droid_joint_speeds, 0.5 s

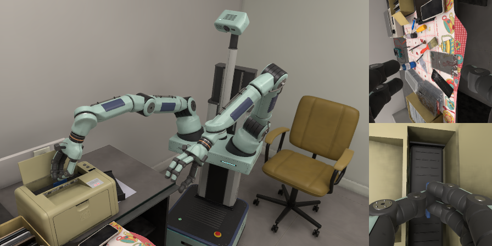R joints -1 66 -26 23 -31 79 77, 888 -402 180, 34 -25 -90, -30 -94 15, 0, tips 0 -4 175, 15 4 177, -15 5 175. L joints -13 28 3 112 -131 19 107, 738 73 243, 77 -22 -59, -57 16 -80, 90, tips 0 57 177, 15 -55 178, -15 -55 178. Torso joints 407. Camera 1660 481 947, -84 -36 -41, -43 90 8

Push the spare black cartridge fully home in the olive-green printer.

[0.05, 0.11, 0.00, -0.19, -0.01, 0.09, -0.04, 1.00, 0.000, 0.001, -0.001, 0.000, -0.001, 0.001, 0.000, -0.002, 0.000, 0.00, 0.01, 0.00, -0.01, 0.01, 0.00, -0.01, 0.41, 0.000, 0.000, 0.000, 0.000, 0.000, 0.000, 0.000, 0.000, 0.000, 0.001]
